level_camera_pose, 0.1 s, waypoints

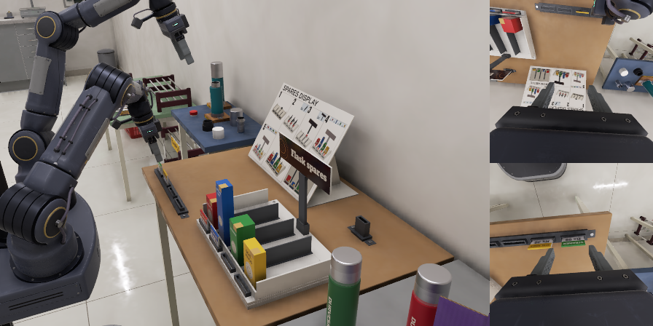R -316 580 1315, 19 98 7, -39 1 92, 67. L -181 248 1261, 31 94 13, -40 1 92, 66. Base. Camera 667, -1 43 90, 100 3 0
R421645579519598507461501592067 L455562565531594513460501592066 B500500500

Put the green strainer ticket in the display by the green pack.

R421647581519598508460500592067
